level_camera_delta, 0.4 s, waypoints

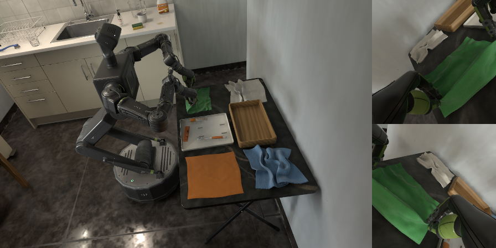R -106 964 1259, 0 100 0, 98 0 20, 0, tips 14 41 125, 24 50 126, 6 47 124, -11 43 56, -22 42 51. L -118 978 1474, 0 100 1, -99 0 14, 0, tips 15 -40 125, 25 -49 125, 6 -51 126, -10 -43 56, -22 -42 51. Base. Camera 1029, -10 66 74, 99 15 0

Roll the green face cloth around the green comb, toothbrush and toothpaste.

R517510500500499500500t502516494i498492497m500496498r500500500l500500500 L511505500500500500500t501483494i497507497m500506497r499500500l501501500 B500500500
